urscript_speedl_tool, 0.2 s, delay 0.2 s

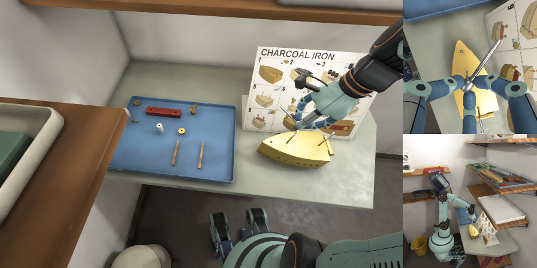R 284 408 283, -19 98 9, 76 9 64, 16, tips 0 -17 146, 14 8 145, -13 7 145. Base. Head -7 59. Camera 597, 0 86 52, 100 0 0

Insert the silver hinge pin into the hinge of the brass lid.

speedl(in_tool([-0.215, 0.079, 0.060, -0.09, -0.17, 0.83]), a=5)
rq_move(254)
set_thumb([0.000, 0.000, 0.000])
set_index([0.000, 0.000, 0.000])
set_middle([0.000, 0.000, 0.000])
set_base([0.000, 0.000, 0.00])
set_head([0.00, 0.00])
